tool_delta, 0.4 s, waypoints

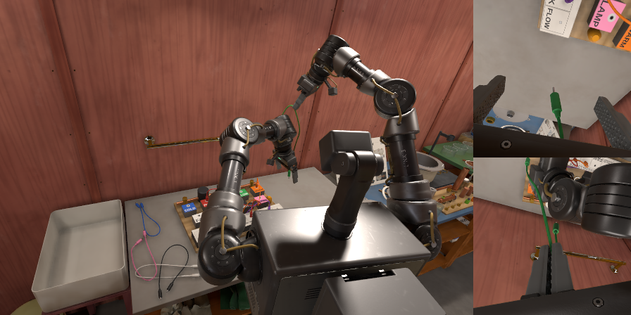R 258 340 990, -32 92 22, -56 0 -83, 2. L 276 661 994, 29 94 16, -48 0 88, 109. Camera 922, 4 51 86, 100 -7 0

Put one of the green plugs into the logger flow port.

R499501500500500500498 L486508512500476500447
